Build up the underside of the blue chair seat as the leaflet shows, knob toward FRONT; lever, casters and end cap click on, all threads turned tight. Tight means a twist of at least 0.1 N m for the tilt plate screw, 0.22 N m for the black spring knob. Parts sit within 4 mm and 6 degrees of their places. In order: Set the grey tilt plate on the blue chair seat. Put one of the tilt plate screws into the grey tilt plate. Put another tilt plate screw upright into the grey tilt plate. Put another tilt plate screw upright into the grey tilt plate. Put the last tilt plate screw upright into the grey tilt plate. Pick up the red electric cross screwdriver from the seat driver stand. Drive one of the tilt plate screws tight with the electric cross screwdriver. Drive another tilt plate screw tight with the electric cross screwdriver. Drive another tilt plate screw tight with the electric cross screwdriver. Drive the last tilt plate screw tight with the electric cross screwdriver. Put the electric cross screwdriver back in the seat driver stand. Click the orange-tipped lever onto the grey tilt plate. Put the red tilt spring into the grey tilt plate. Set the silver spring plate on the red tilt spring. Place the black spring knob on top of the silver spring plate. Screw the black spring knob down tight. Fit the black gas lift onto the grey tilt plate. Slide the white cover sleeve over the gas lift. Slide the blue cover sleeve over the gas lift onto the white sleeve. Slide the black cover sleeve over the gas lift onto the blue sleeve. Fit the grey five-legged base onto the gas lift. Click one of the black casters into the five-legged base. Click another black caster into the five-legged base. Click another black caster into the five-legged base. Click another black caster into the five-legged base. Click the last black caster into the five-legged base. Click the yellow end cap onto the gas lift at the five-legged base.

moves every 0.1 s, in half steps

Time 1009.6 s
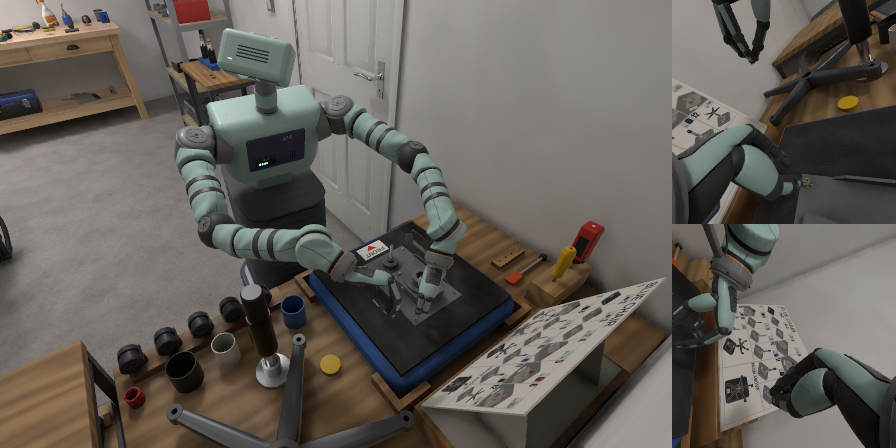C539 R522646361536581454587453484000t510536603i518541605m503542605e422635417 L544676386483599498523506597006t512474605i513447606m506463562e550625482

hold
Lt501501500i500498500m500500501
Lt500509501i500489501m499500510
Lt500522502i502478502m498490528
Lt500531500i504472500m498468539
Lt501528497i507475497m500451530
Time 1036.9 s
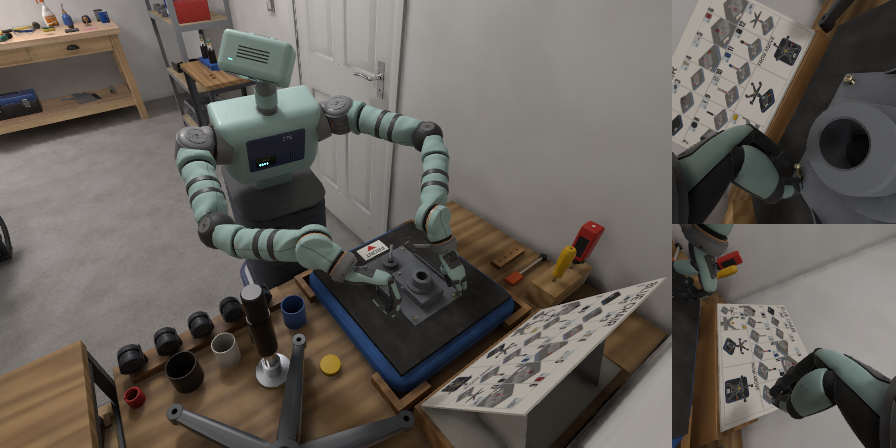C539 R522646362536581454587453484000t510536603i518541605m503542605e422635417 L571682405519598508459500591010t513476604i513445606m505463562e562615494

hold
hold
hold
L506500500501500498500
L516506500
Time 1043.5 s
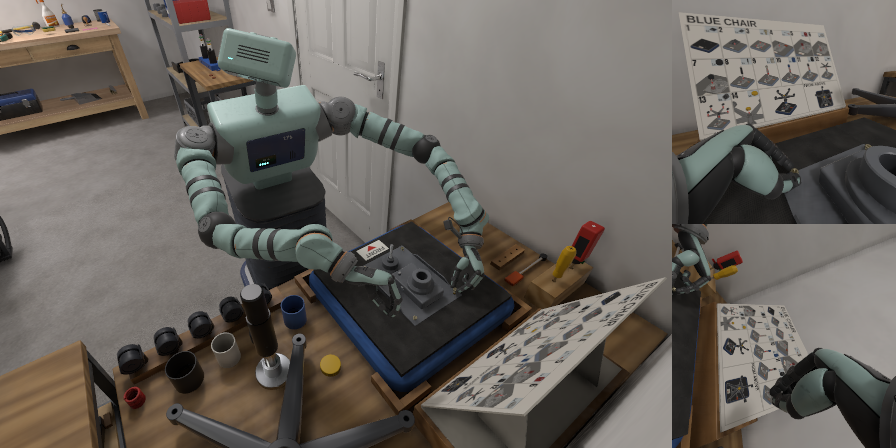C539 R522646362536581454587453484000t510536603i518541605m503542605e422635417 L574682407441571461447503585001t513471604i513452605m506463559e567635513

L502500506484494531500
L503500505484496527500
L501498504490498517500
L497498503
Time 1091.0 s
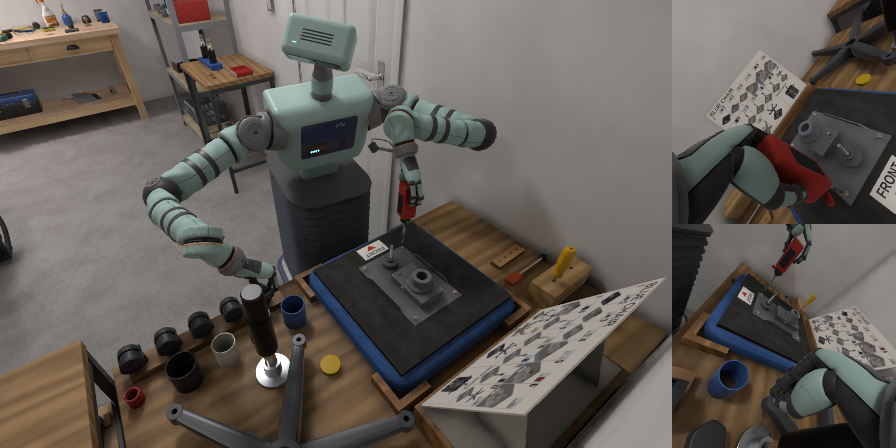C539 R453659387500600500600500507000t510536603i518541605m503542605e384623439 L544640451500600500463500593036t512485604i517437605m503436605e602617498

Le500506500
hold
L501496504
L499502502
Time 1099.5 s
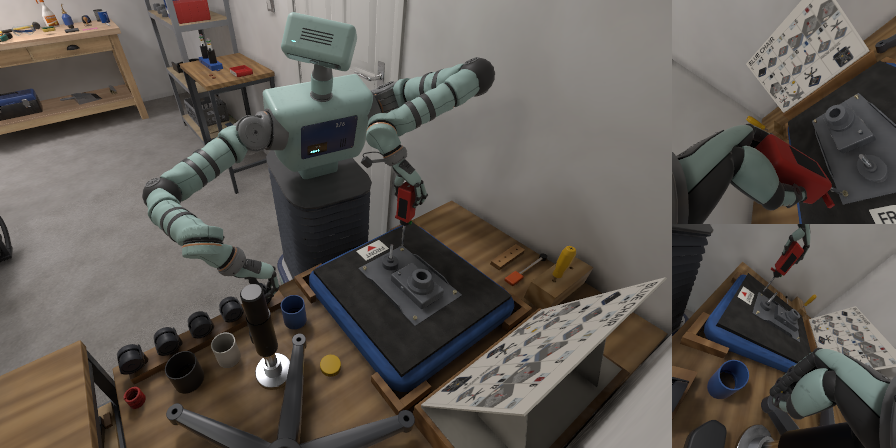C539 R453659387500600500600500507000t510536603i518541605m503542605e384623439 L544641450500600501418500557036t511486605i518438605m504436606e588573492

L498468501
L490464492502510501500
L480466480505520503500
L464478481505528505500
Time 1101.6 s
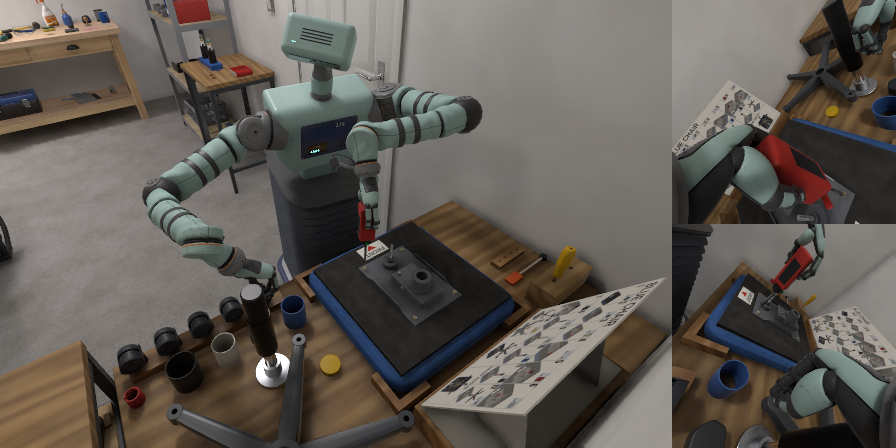C539 R453659387500600500600500507000t510536603i518541605m503542605e384623439 L515641429497600503476497597036t509486604i519438605m504436606e580593478

hold
hold
L500496500
L499500498
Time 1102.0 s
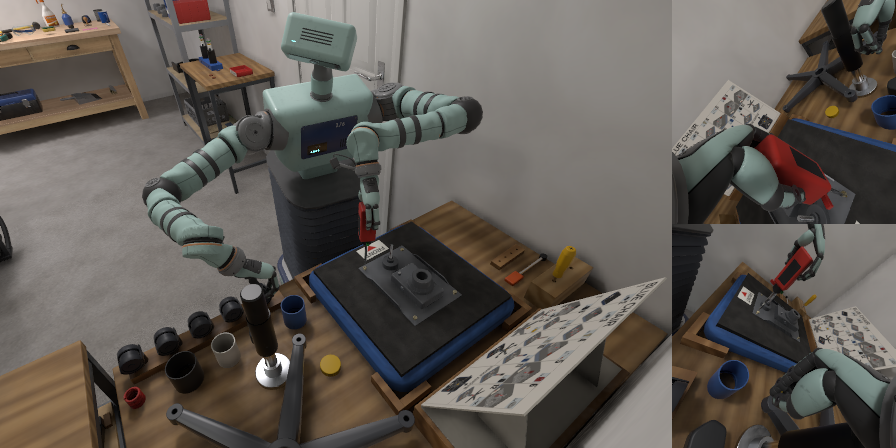C539 R453659387500600500600500507000t510536603i518541605m503542605e384623439 L515642429498600503477497597036t509486604i519438605m504436606e581593478

L500502500t505467490
L501504502
L501506504
L501506504
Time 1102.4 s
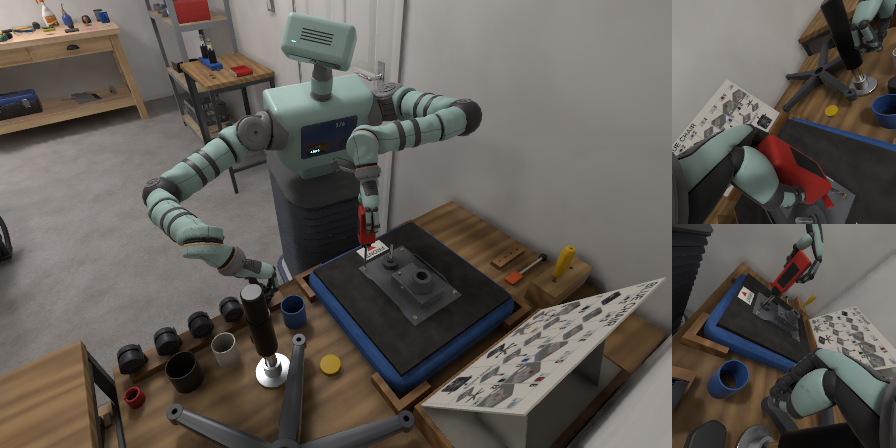C539 R453659387500600500600500507000t510536603i518541605m503542605e384623439 L515644429498600503477497597036t510486605i519438605m504436606e580594478

hold
hold
hold
Lt505462486i498524492m500515496
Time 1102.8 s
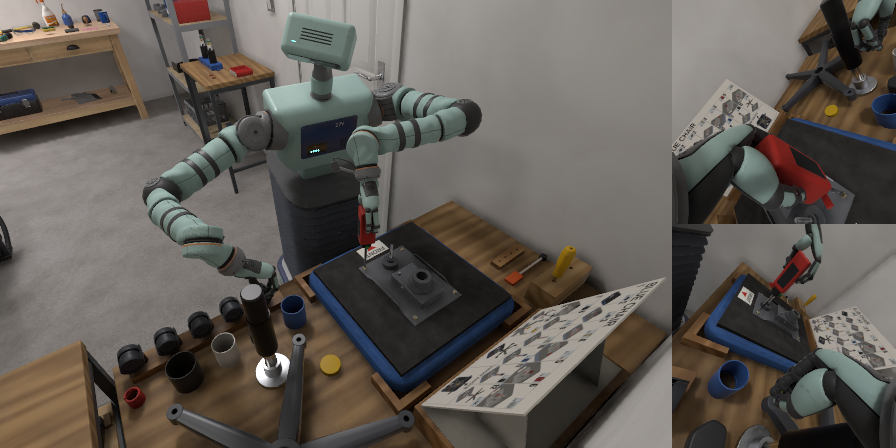C539 R453659387500600500600500507000t510536603i518541605m503542605e384623439 L515644429498600502477497597036t510486604i518438605m504436605e580594478

L501502504t507454478i498530488m500518494
L501506504t507453477i499531487m500519494
hold
L501506504t508453477
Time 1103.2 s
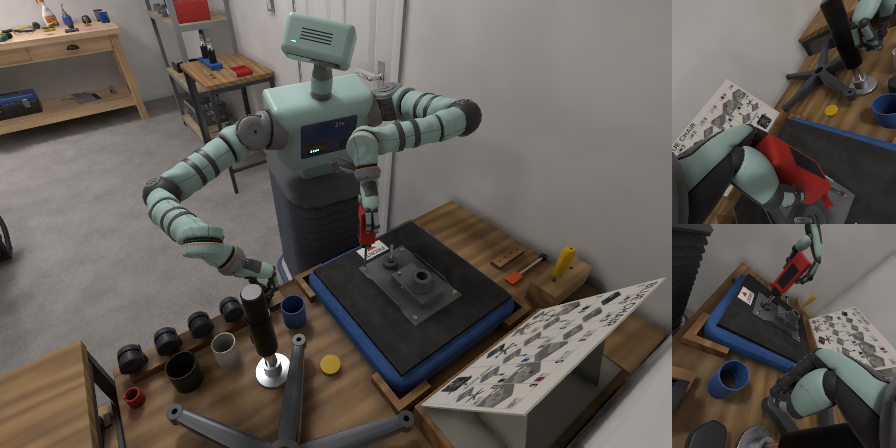C539 R453659387500600500600500507000t510536603i518541605m503542605e384623439 L515644429498600502477497597035t510485604i518438605m503436605e580595478

hold
L501508502
hold
hold
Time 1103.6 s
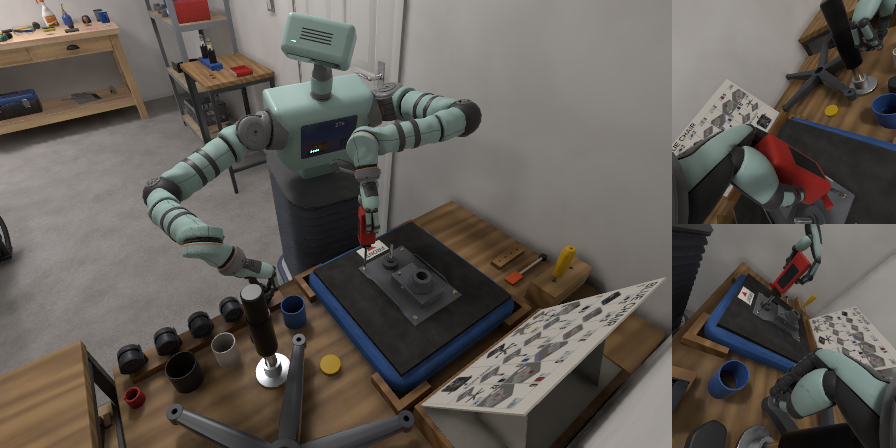C539 R453659387500600500600500507000t510536603i518541605m503542605e384624439 L515644429498600502477497597035t510485604i518438605m503436605e580595478

hold
hold
hold
hold
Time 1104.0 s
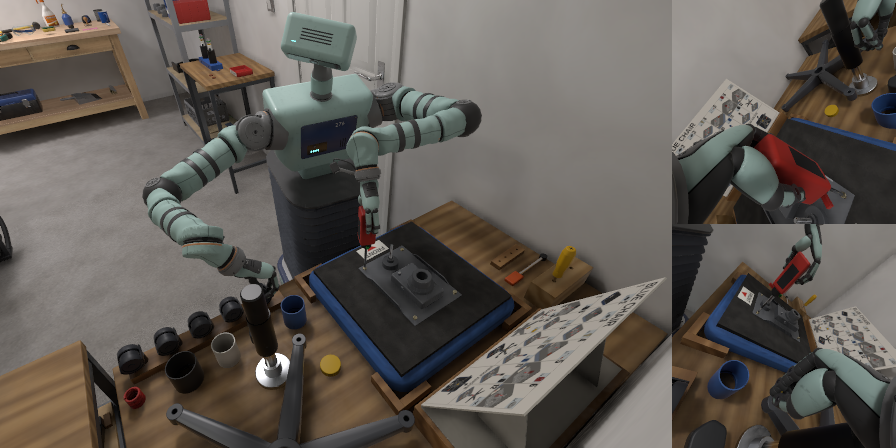C539 R453659387500600500600500507000t510536603i518541605m503542605e384624439 L515644429498600502477497597035t510485604i518438605m503436605e580595478

hold
L501506504
hold
L501506504
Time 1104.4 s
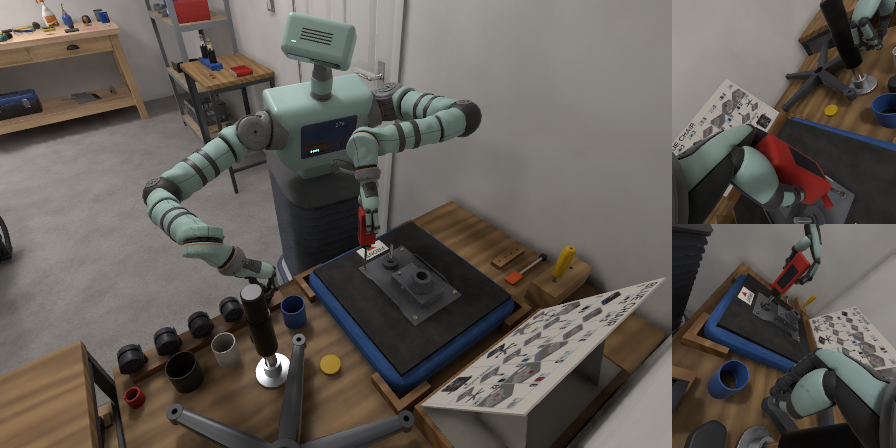C539 R453659387500600500600500507000t510536603i518541605m503542605e384623439 L515644429498600502477497597035t510485604i518438605m503436605e580595478

hold
L501508504
hold
hold
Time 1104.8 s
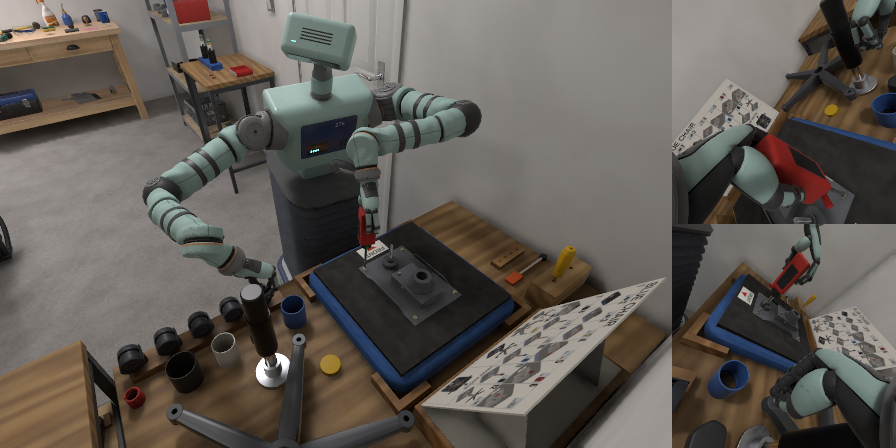C539 R453659387500600500600500507000t510536603i518541605m503542605e384623439 L515645429498600502477497597035t510485604i518438605m503436605e580595478

hold
hold
hold
hold
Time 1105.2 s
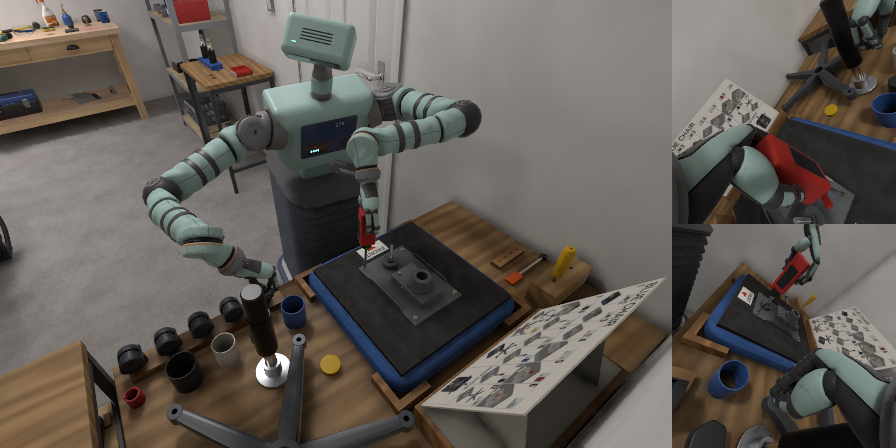C539 R453659387500600500600500507000t510536603i518541605m503542605e384623439 L515645429498600502477497597035t510485604i518438605m503436605e580595478

hold
hold
L499506504
hold
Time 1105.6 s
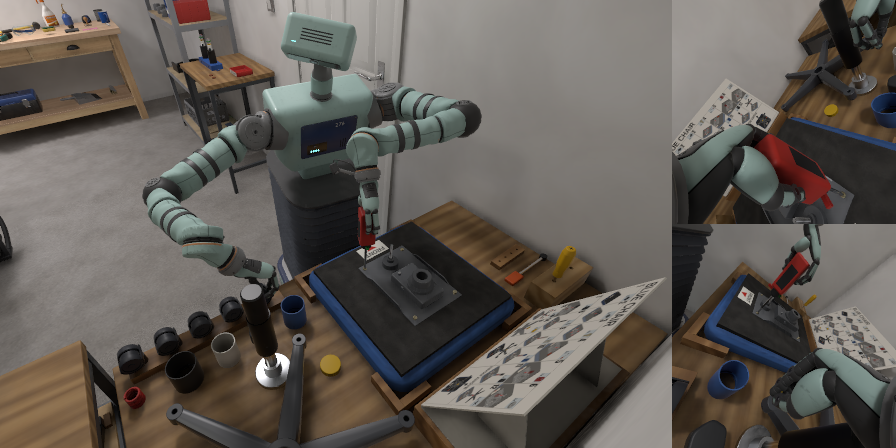C539 R453659387500600500600500507000t510536603i518541605m503542605e384623439 L515645429498600502477497597035t510485604i518438605m503436605e580595478

L501506504
hold
L501508504
hold
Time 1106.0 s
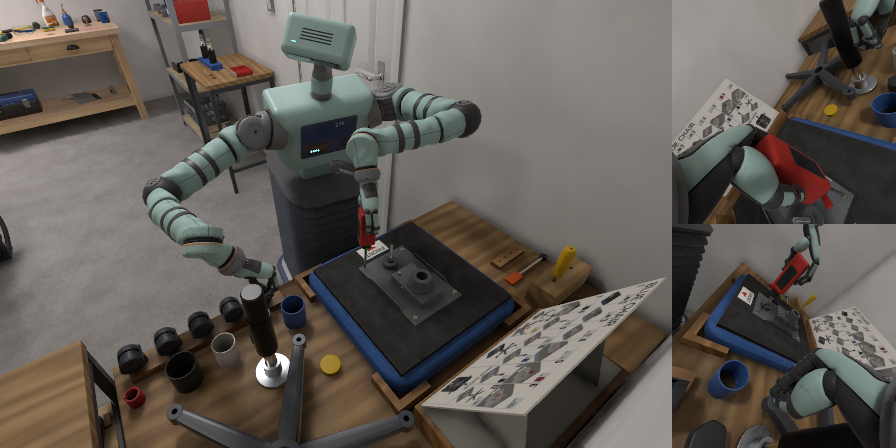C539 R453659387500600500600500507000t510536603i518541605m503542605e384623439 L515645429498600502477497597035t510485604i518438605m503436605e580595478

hold
hold
L501508502
hold
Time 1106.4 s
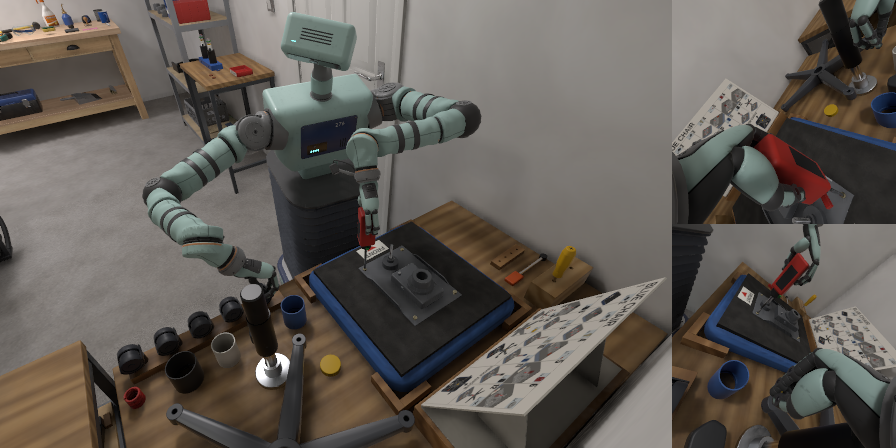C539 R453659387500600500600500507000t510536603i518541605m503542605e384623439 L515645429498600502477497597035t510485604i518438605m503436605e580595478

hold
hold
L501506504
hold
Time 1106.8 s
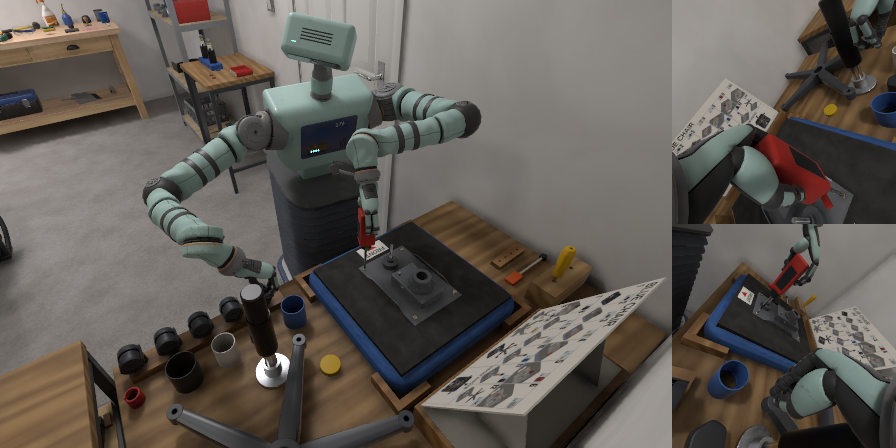C539 R453659387500600500600500507000t510536603i518541605m503542605e384623439 L514646429498600502477497597035t510485604i518438605m503436606e580596478

hold
hold
L503508503
L503508503500500500500i499532487m501517495
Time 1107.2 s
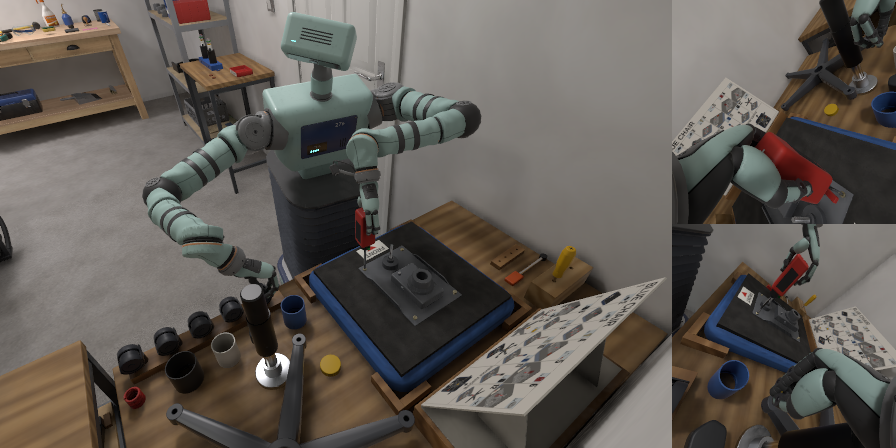C539 R453659387500600500600500507000t510536603i518541605m503542605e384623439 L515646429498600502476497597033t523485604i516438605m502441605e580596478

L501506502t498453476m501513496
Lt491453476m501510497
hold
Lt488453476
Lt487453476m502510497
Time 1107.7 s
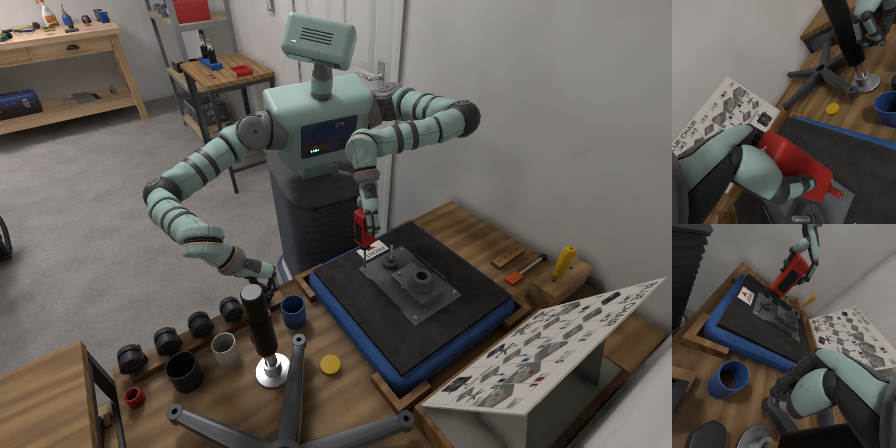C539 R453659387500600500600500507000t510536603i518541605m503542605e384624438 L515646429498600502474498597032t526485604i516438605m502442605e580595477

Lt486453476i501533486
L501506504501502502500t485455478i501531488m502509497
L501500504501492502500t483458481i501528490m502508498
L503496503501480502500t483460483i502527491m502508498
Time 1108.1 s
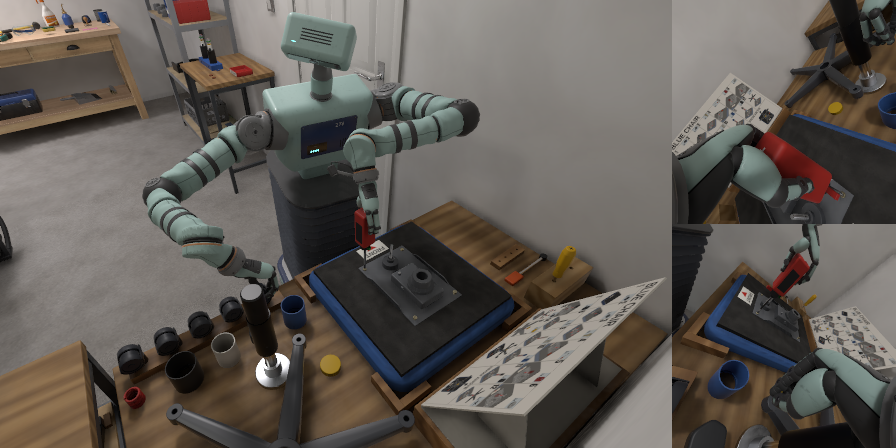C539 R453659387500600500600500507000t510536603i518541605m503542605e384624439 L515646429498600502470497595033t522485604i513438605m503441605e579594477

L503494503500474500500t484462485i504526491m502508498
L503492503500472500500t485464485
L503490505500472500500t486465486i503525492
L503488505498472501500t488465487i501524493
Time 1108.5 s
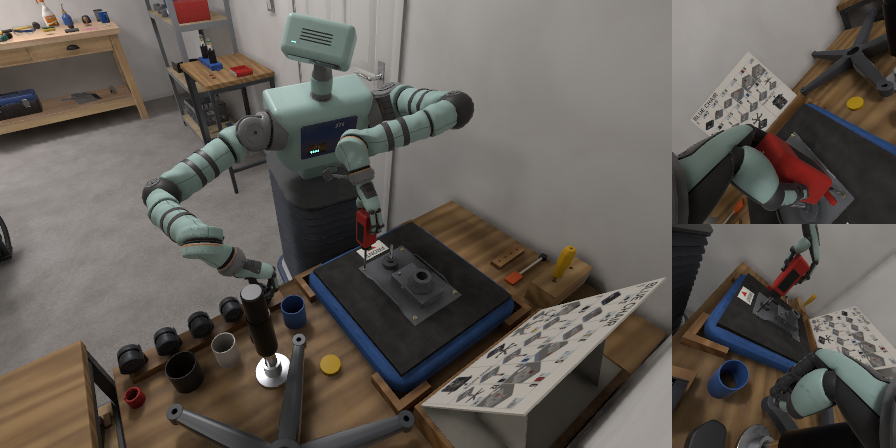C539 R453659387500600500600500507000t510536603i518541605m503542605e384623439 L515645429497600502446497584036t513486605i518437606m504438606e573588475

L502486506498474501500t490466487i500523493
L502484506500476500500t491467488i499522494
L502482506500484500500
L502482506500490500500i499521494
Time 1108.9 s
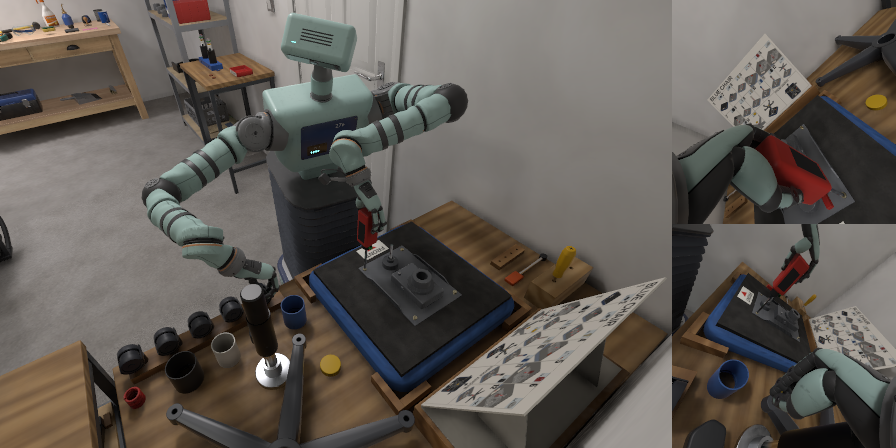C539 R453659387500600500600500507000t510536603i518541605m503542605e384623439 L515645429497600501432497573036t507485604i519438606m505436607e568582475

L500482506500492500500t508467490i498521494m499514495
L500482506500492500500
L499482504500490500500
L501496504501488502500
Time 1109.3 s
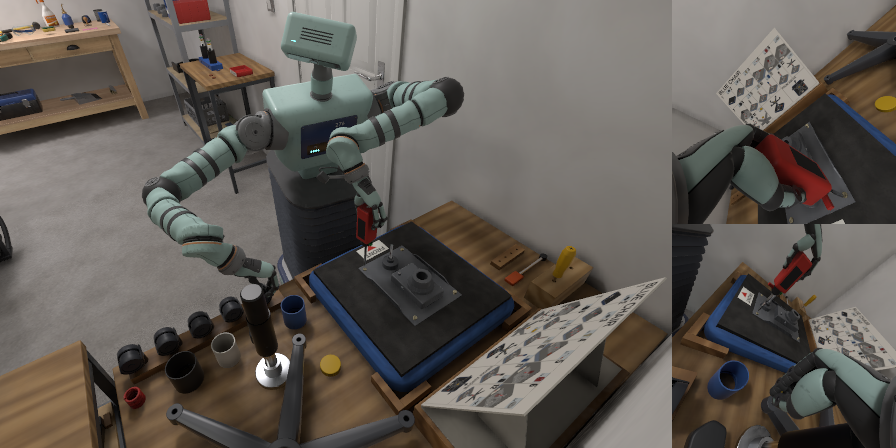C539 R453659387500600500600500507000t510536603i518541605m503542605e383623439 L515643430497600501426497567036t510486605i518438606m504437606e565579475

hold
Lt503467489m500512496
hold
hold
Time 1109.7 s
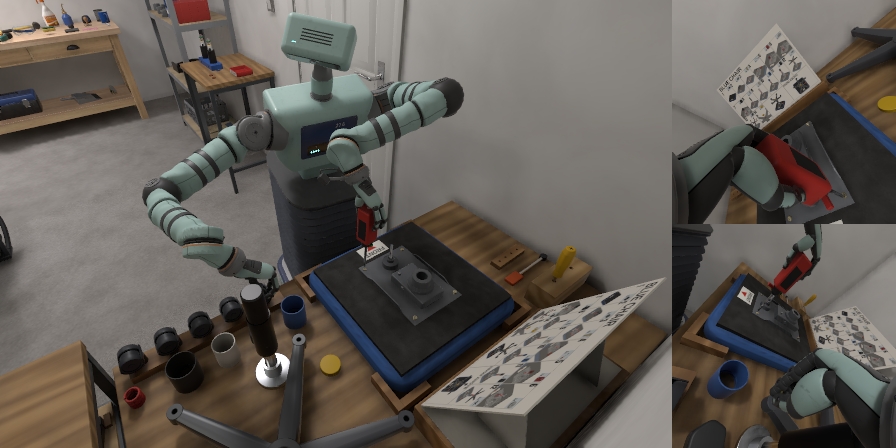C539 R453659387500600500600500507000t510536603i518541605m503542605e384623439 L515644429496600501425497566036t510486604i518438606m504437606e565579475

Lt502467489
hold
L501496504
hold
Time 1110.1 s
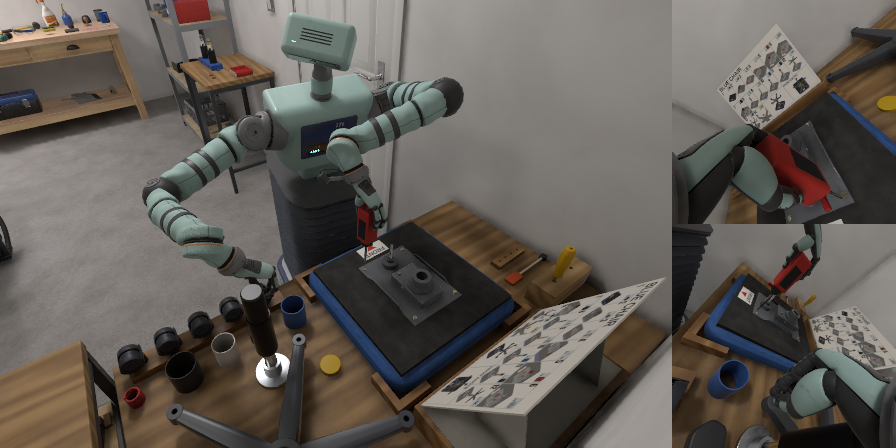C539 R453659387500600500600500507000t510536603i518541605m503542605e384623439 L515644429497600501425497566036t507486604i518438606m504436606e565579475

hold
L501488504
L501480504
L501472504e501496502
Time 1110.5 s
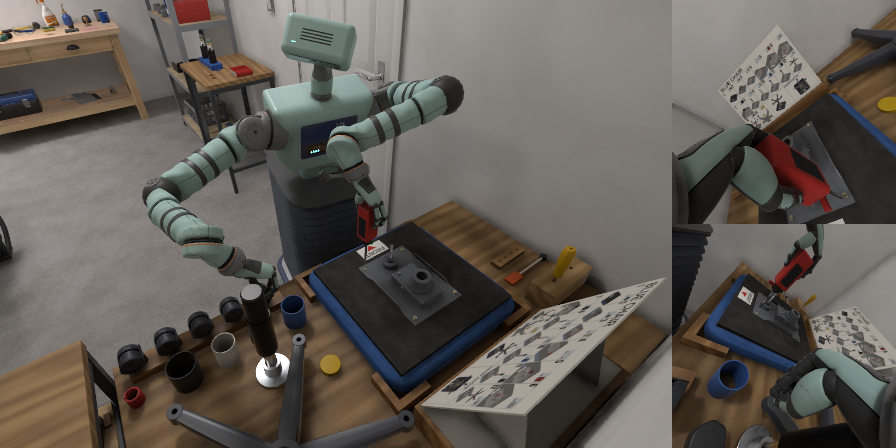C539 R453659387500600500600500507000t510536603i518541605m503542605e384623439 L515641430497600501425497566036t507486604i518438606m504436606e565578475

L500468500e502498501
L501468481500508500500
L506470461500520500500
L516472450499528502500
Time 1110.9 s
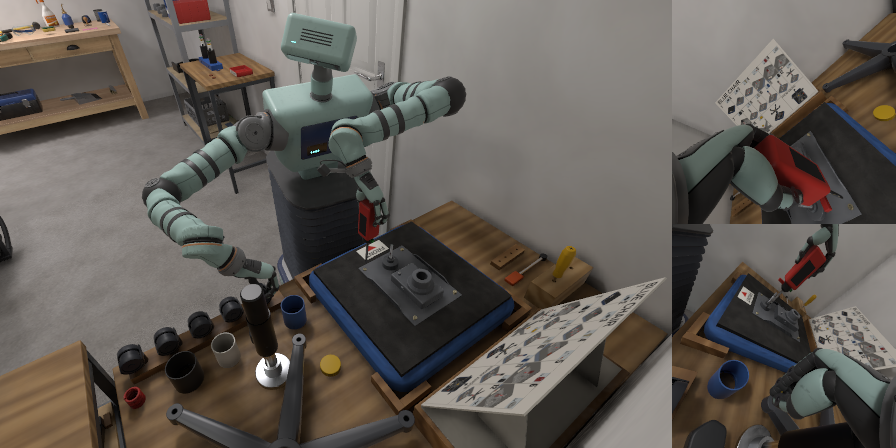C539 R453659387500600500600500507000t510536603i518541605m503542605e384623439 L516635423496600502432496573036t507486604i518438606m504436606e566579475

L527476447497534503500
L539480452496536501500
L547486460498538501500
L551490466498538501500
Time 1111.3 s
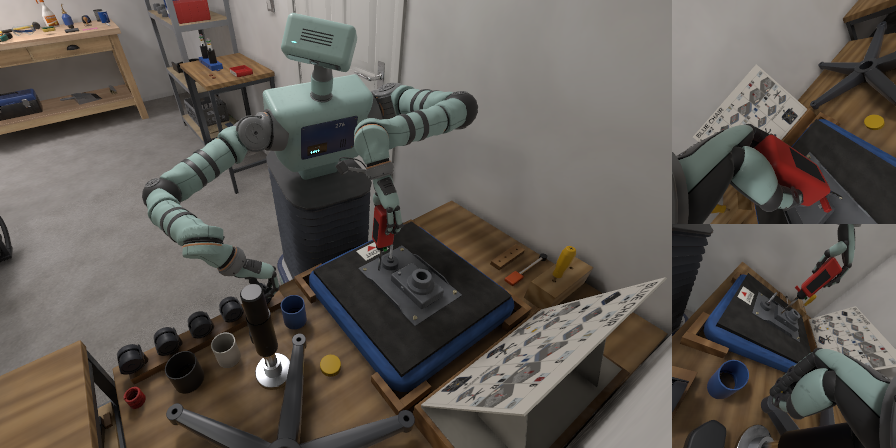C539 R453659387500600500600500507000t510536603i518541605m503542605e384623439 L525632413496600502455497589036t506485604i518438606m504436606e576588477

L553496465496536501500t504468490
L550502462496536501500
L546508456496536499500
L543512451496538499500
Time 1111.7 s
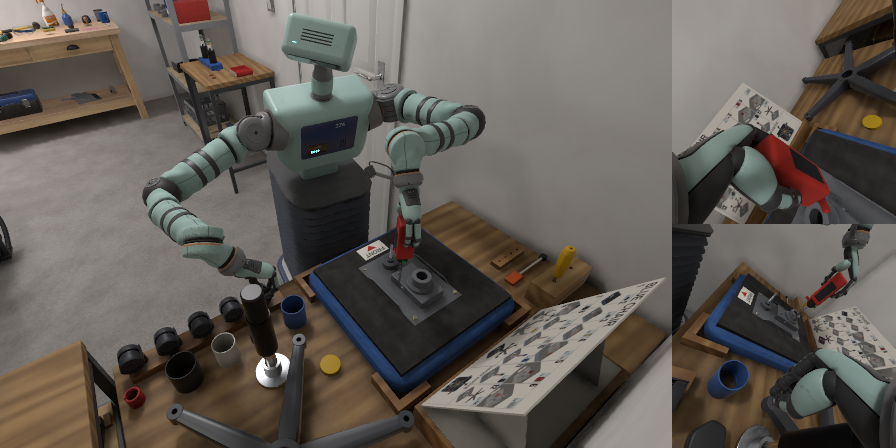C539 R453659387500600500600500507000t510536603i518541605m503542605e384623439 L536634403496600501481499598036t505485604i518439606m504436606e584599480

L537516446496538501500
L529520440498536501500
L523522440498534499500
L514516453496528499500
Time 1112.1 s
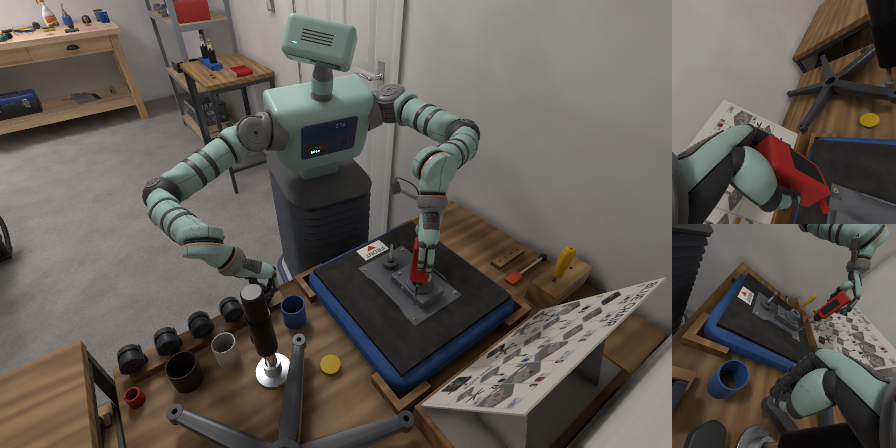C539 R453659387500600500600500507000t510536603i518541605m503542605e383623439 L542640389497600501508500600036t505485604i518439606m504436606e582607477

L506510469496518499500
L501502487498510501500
hold
L499494504
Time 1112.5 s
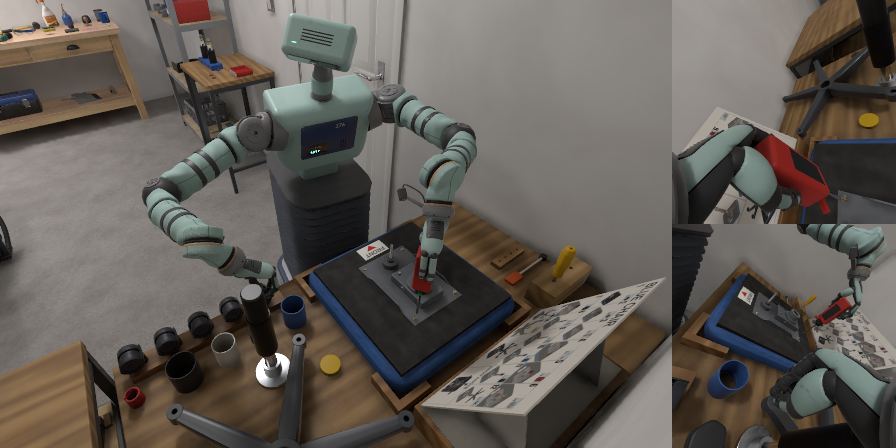C539 R453659387500600500600500507000t510536603i518541605m503542605e383623439 L543641386496600500515501599036t504485604i518439606m504436606e579610476

hold
hold
L497498503t507468490m500514496
L495504503
L497504503
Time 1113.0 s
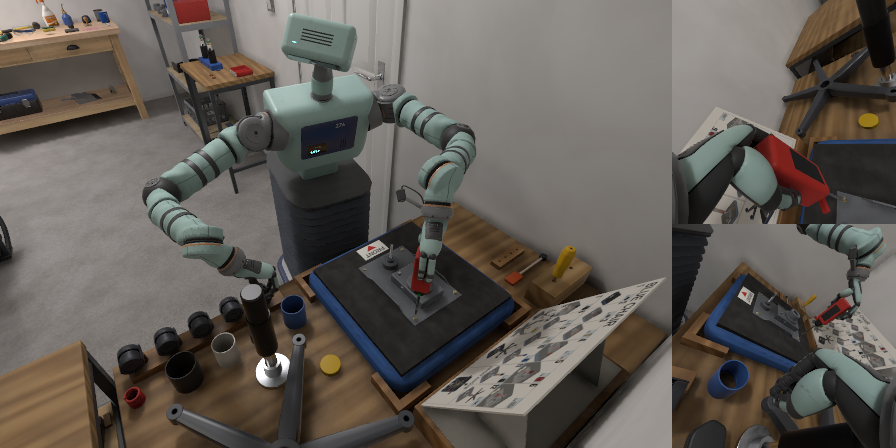C539 R453659387500600500600500507000t510536603i518541605m503542605e383623439 L542642386496600500515501599036t505485604i518439606m504436606e579610476

L499504504
L501504504
L501504504
hold
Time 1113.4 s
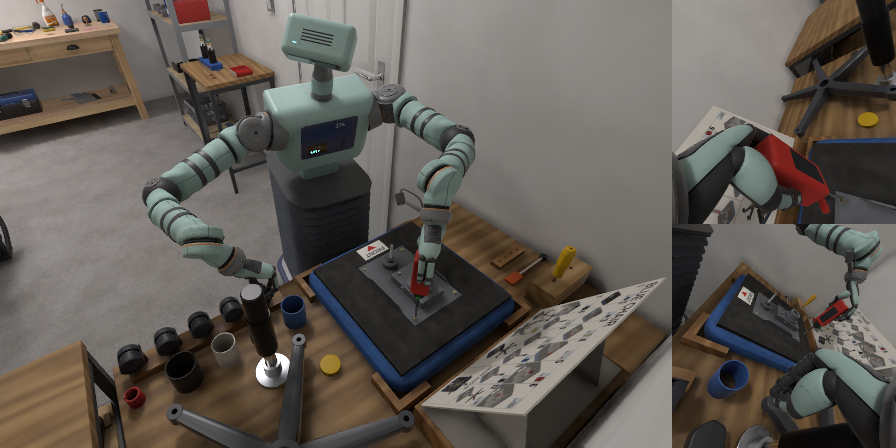C539 R453659387500600500600500507000t510536603i518541605m503542605e383623439 L542644386496600500515501599036t505485604i518439606m504436606e579611476

hold
hold
L501500504t508463487i499524492m500516496
L501502504t511455480i499530488m500519494
L501506504t511454478i498531487m500520494
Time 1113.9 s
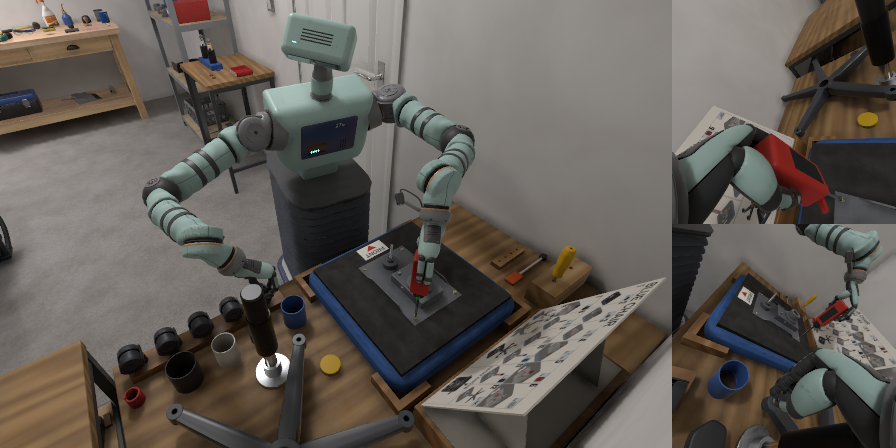C539 R453659387500600500600500507000t510536603i518541605m503542605e384623439 L542644386496600499515501599035t505485604i517439606m504436606e579611476

hold
L502508501t511454478
L502508501m500520493
Li496529487
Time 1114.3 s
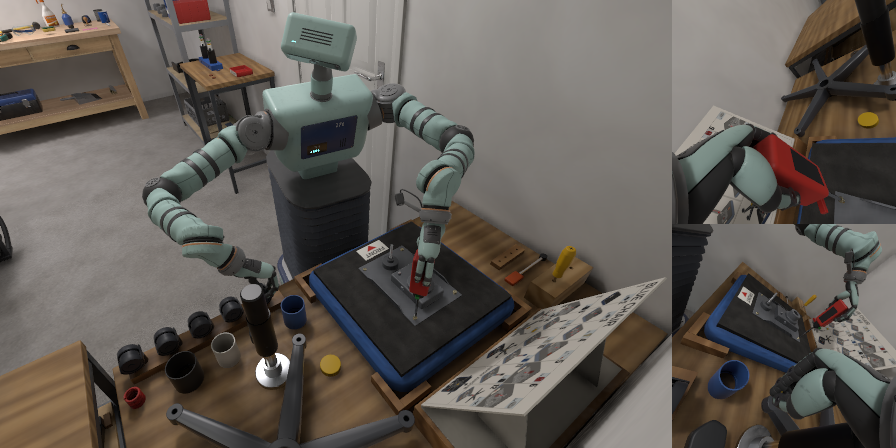C539 R453659387500600500600500507000t510536603i518541605m503542605e384624439 L542644386496600499515501599034t503485604i521440606m505436606e578612475

hold
L503508503t514454477
hold
L501508502
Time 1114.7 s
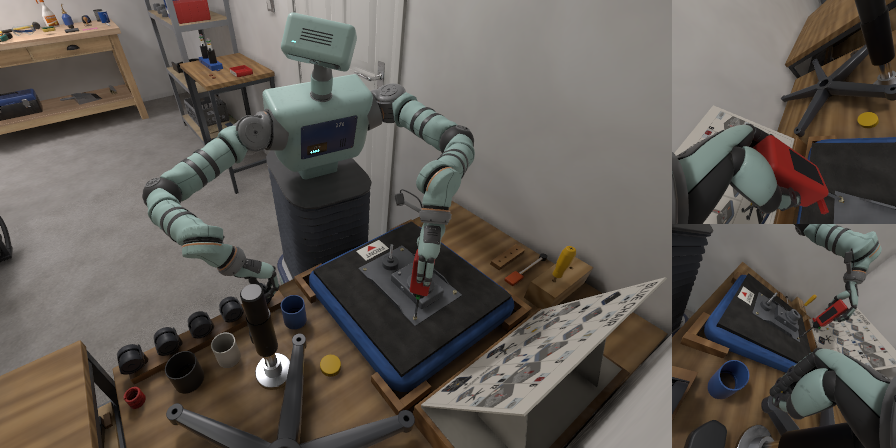C539 R453659387500600500600500507000t510536603i518541605m503542605e384624439 L542644386496600499515501599035t503485603i517440605m504436606e578612476

L501508502
hold
hold
L503508503
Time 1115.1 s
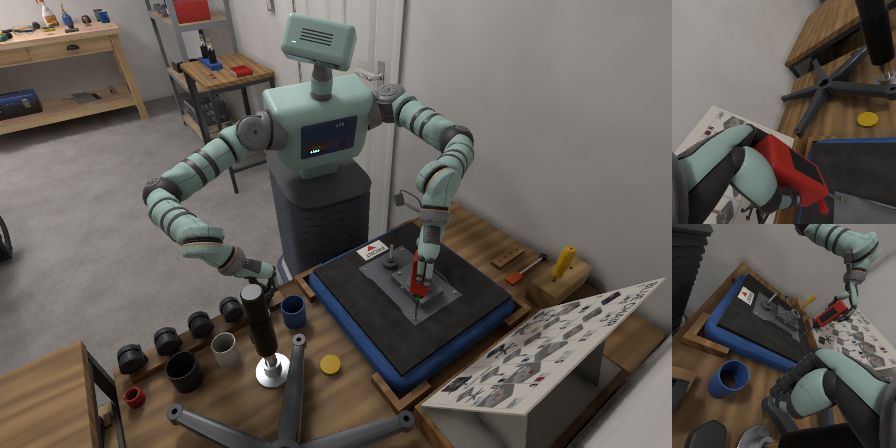C539 R453659387500600500600500507000t510536603i518541605m503542605e384624439 L542645386496600499515501599035t504485603i517439605m504436606e578612475

hold
hold
hold
L501508502
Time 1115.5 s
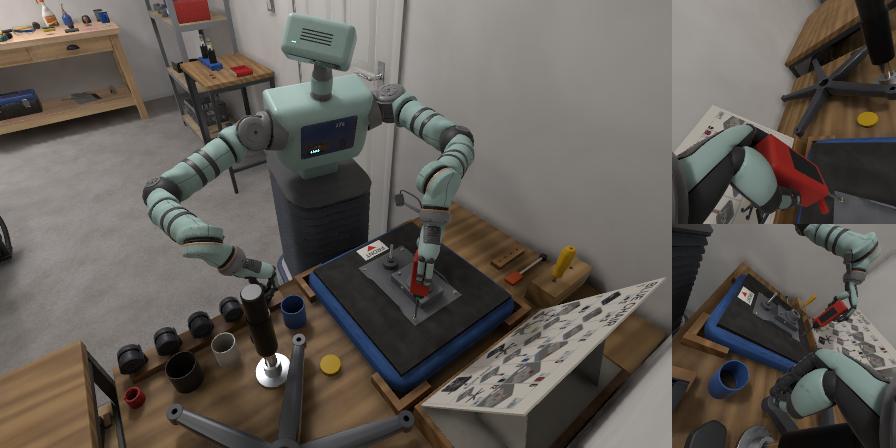C539 R453659387500600500600500507000t510536603i518541605m503542605e384624439 L542645386496600499515501599035t504485603i517439605m504436606e578612476

Lt514453477m500519494
hold
hold
hold
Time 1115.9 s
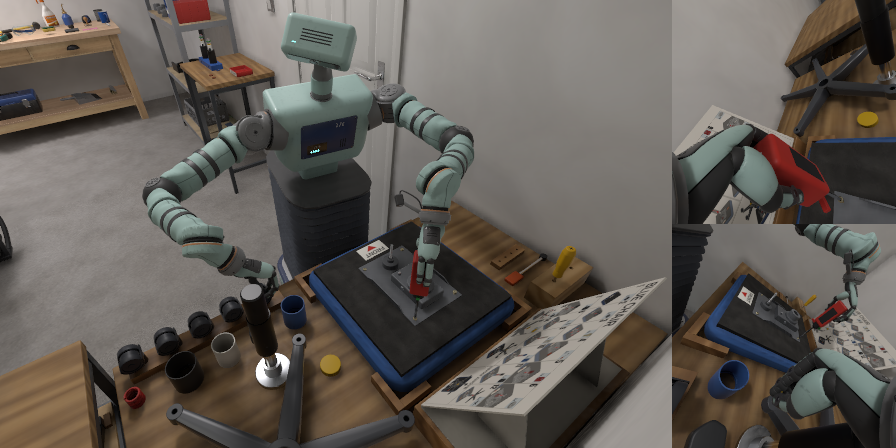C539 R453659387500600500600500507000t510536603i518541605m503542605e384624439 L542645386496600499515501599035t508486604i517439605m503437606e578612475

hold
hold
Lt508453477i500531487m501517495
L501508504
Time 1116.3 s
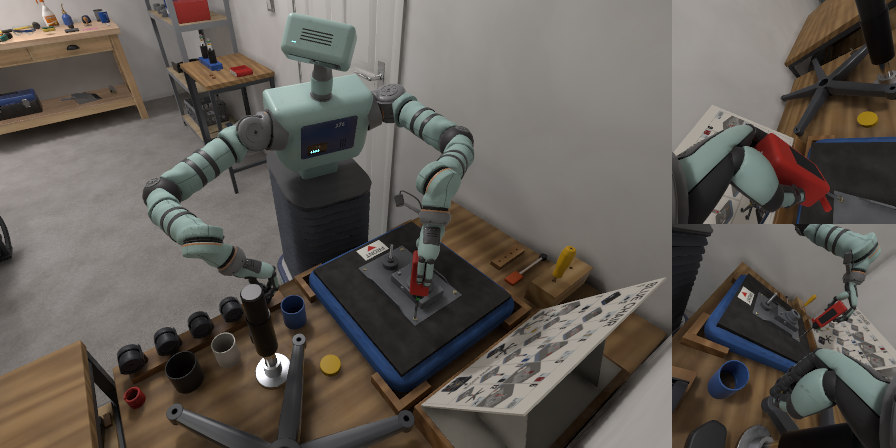C539 R453659387500600500600500507000t510536603i518541605m503542605e384624439 L542645386496600500515501599035t509486604i517439605m503437606e578612475

hold
L502506501
L502506501
L501508502500500500500
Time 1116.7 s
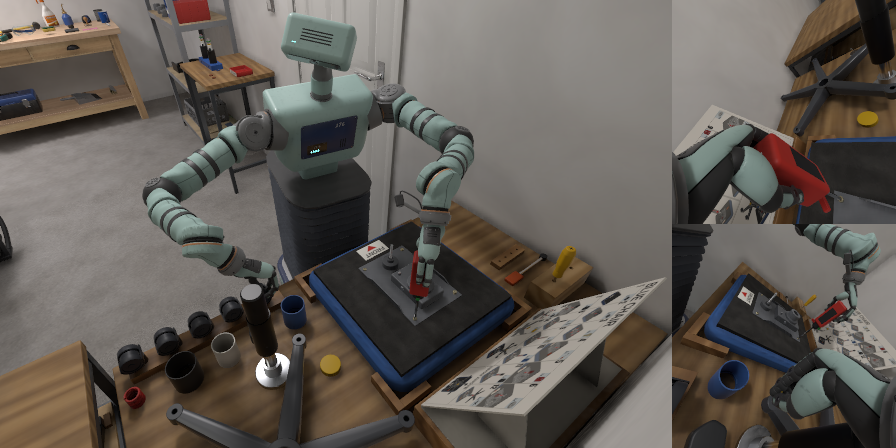C539 R453659387500600500600500507000t510536603i518541605m503542605e384624439 L542645386496600500515501599035t508485604i518439605m504437606e578612475

L501508504
hold
Lt508453478
L502510501
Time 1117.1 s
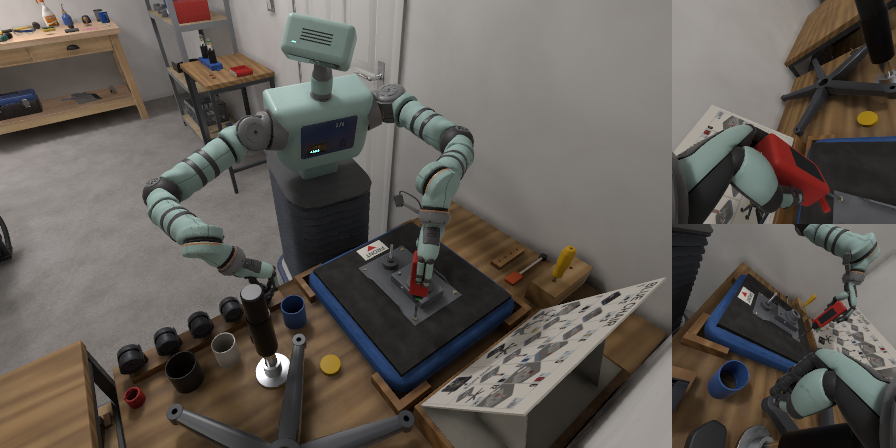C539 R453659387500600500600500507000t510536603i518541605m503542605e384624439 L542645386497600499515501599035t507485604i518439605m504436606e578612476

hold
hold
Lt513454478m500520494
hold
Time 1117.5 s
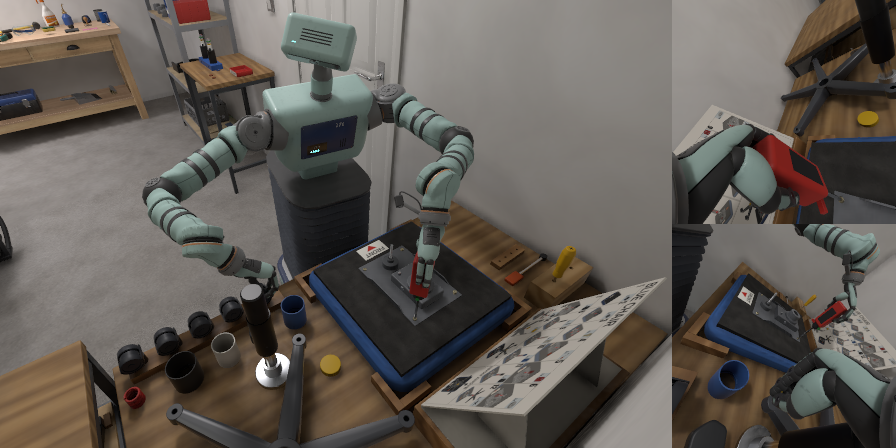C539 R453659387500600500600500507000t510536603i518541605m503542605e384624439 L542646386497600499515501599035t503484603i518439605m505436606e578612476

hold
L501510504
hold
hold
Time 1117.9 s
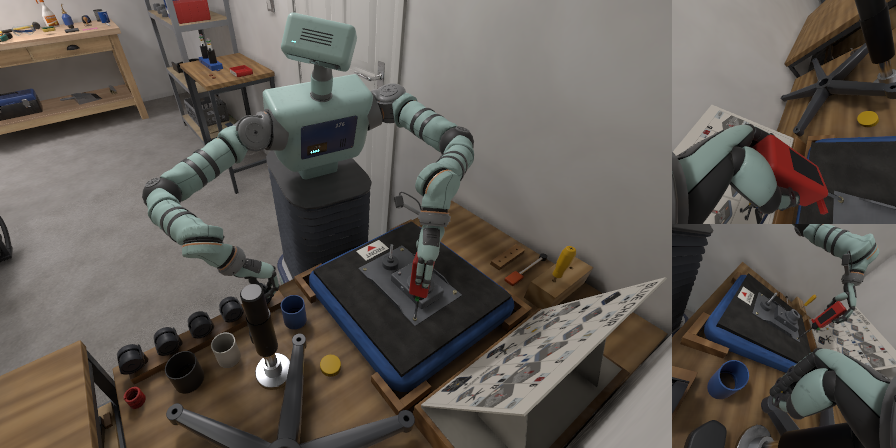C539 R453659387500600500600500507000t510536603i518541605m503542605e384624439 L542646386497600499515502599035t503484603i519439605m505436606e579613476

hold
Lt515454478m499520494
L503510503
L501510502
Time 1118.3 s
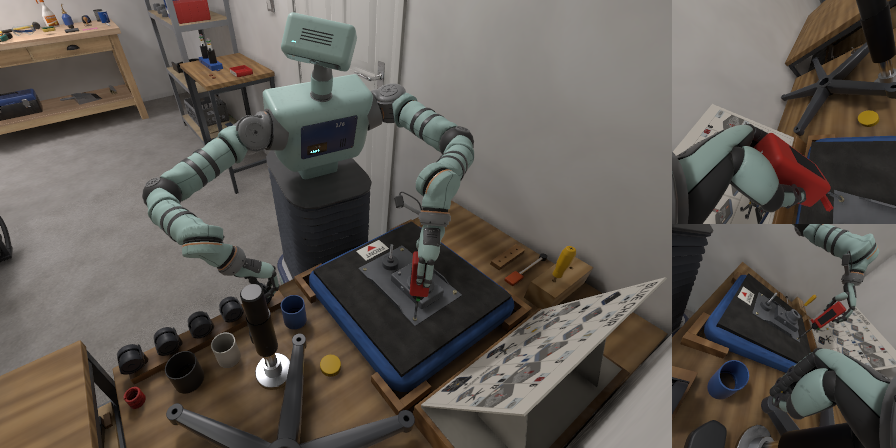C539 R453659387500600500600500507000t510536603i518541605m503542605e384624439 L542646386497600499514501599035t514486604i517439605m503439606e579612476

Lt503452477m500514496
Lt496452477m501510497
Lt491452477i501532487
Lt490452476i501532486
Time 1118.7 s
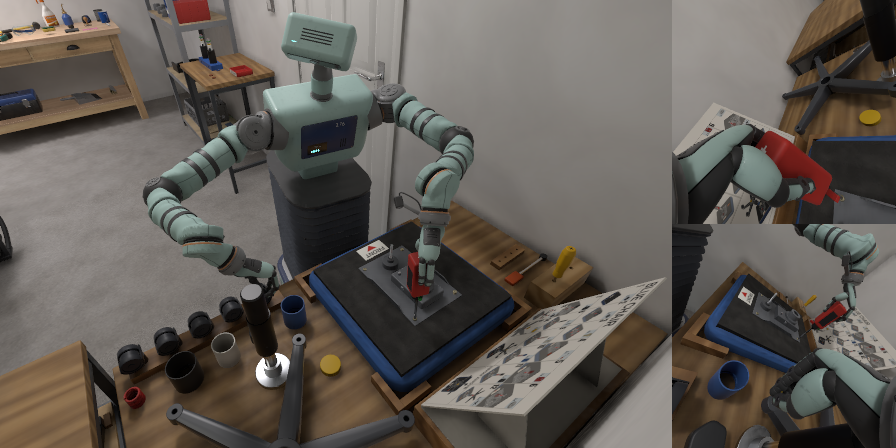C539 R453659387500600500600500507000t510536603i518541605m503542605e384624438 L542646386497600499513502599033t524486604i515439605m502442605e578612476

L499508502501502502500t488454478i501530488m501508498
L499504502501492502500t485457481i501528490m501506499
L499500502502482501500t484459483i500526491m501505499
L499496502502478499500t483461484i499524492
